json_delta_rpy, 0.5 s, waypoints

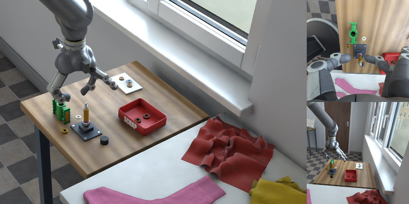R 520 -75 113, 0 0 -100, 90 -44 0, 38, tips 0 -32 158, 30 122 160, 0 30 160, -30 120 161. Base. Camera -487 -713 1007, 74 29 -60, 42 -91 8

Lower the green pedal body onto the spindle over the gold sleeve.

{"arm": {"position": {"x": 8.5, "y": 54.4, "z": -30.6}, "rotation": {"roll": 0.0, "pitch": 0.1, "yaw": 0.0}, "thumb": {"thumb_x": 0.0, "thumb_y": -0.3, "thumb_z": 0.3}, "index": {"index_x": 0.0, "index_y": 4.3, "index_z": -4.3}, "middle": {"middle_x": 0.0, "middle_y": -0.4, "middle_z": -0.1}, "ring": {"ring_x": 0.0, "ring_y": 3.9, "ring_z": -3.4}}}
